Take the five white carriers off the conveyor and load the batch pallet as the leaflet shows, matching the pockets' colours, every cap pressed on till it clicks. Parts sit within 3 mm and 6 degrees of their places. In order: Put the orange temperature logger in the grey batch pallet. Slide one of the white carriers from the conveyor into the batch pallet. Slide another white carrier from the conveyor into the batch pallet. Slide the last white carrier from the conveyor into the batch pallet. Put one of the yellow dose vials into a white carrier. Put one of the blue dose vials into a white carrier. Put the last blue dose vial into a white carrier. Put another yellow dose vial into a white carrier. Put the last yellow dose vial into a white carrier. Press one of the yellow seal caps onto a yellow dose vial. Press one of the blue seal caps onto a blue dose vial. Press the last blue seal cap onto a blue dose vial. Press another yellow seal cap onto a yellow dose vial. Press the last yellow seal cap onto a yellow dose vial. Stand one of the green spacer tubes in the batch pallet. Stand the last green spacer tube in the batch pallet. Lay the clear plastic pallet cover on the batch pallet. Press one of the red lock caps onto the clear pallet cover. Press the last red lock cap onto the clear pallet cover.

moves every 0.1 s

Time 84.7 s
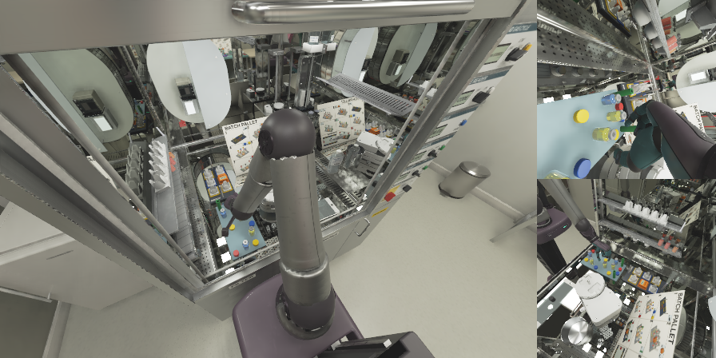C545 R466673368525590536418500557026t515519624i515575625m507544574r490540566l478539559e508544317

R499518501t500504500
R500517500t500503500i500497500
R500515499t500503500i500497500
R501511499t500503500i500497500
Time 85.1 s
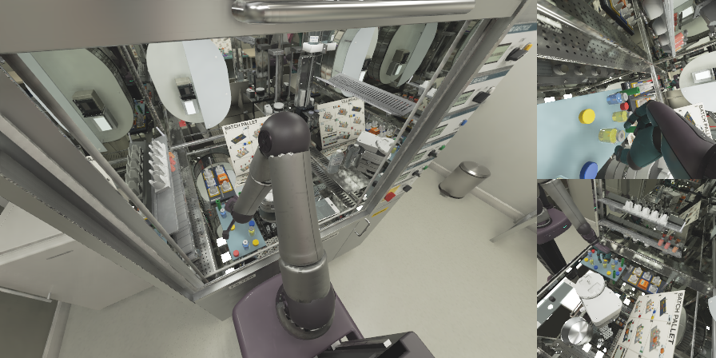C545 R465678368525590536418500557021t515522624i515571625m507544574r490540566l478539559e507548323

R501508499t500503500i500497500
Rt500503500i500497500
R501502499t500503500i500497500
Rt500498500i500497500
